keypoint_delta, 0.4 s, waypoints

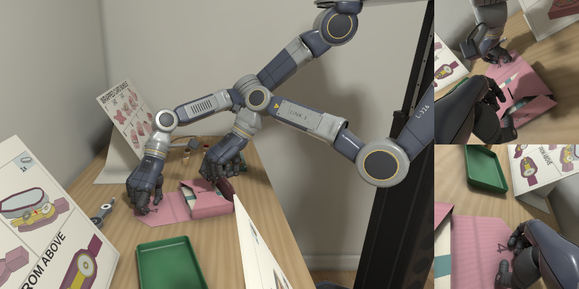R -164 433 660, 0 100 0, -34 0 -94, 14, tips 17 26 106, 17 68 107, 6 43 75, -10 40 67, -22 39 60. L 19 368 707, 8 100 3, 94 -9 32, 14, tips 16 -27 106, 17 -68 108, 6 -44 74, -10 -40 66, -21 -39 59. Base. Camera 430, 1 35 94, 100 -2 0

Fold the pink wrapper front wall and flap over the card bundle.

R501504500503500507500500498t500501500i499501502m500500500r500501499l500500500 L499488500514499506479501494t499516506i498484507m500500500r500500500l500500500 B500500500
